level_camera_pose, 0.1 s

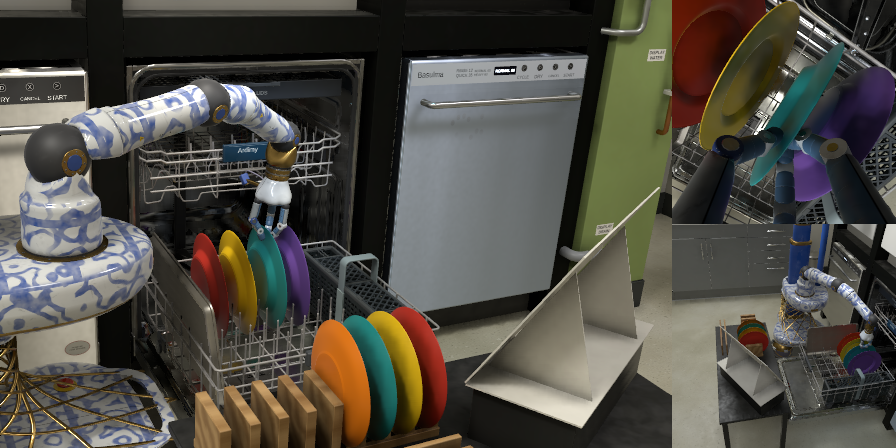R -119 796 1970, -13 99 -2, 87 13 48, 0, tips 0 -9 146, 3 4 145, -4 4 146. Base. Camera 1264, 2 36 93, 100 -6 0
R470699743487599498587513548000t500500500i500500500m500500500 B500500500

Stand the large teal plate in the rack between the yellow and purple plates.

R470700743487599499587512548000t500502499i498499499m502499499
